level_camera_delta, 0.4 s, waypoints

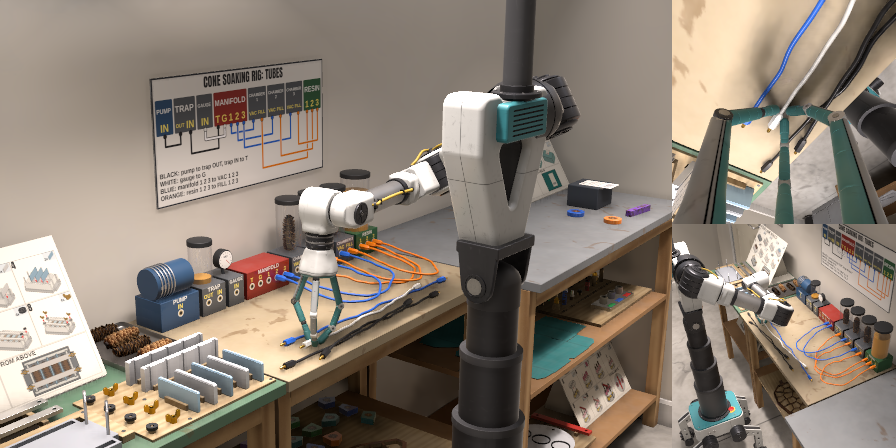R -45 771 1873, -5 100 -7, 80 0 -60, 12, tips 0 -14 199, 8 5 199, -11 7 200. Base. Camera 1634, 0 26 96, 100 0 0

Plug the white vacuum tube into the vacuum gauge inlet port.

R500503500500500500495t500501500i495496500m500499500 B500500500
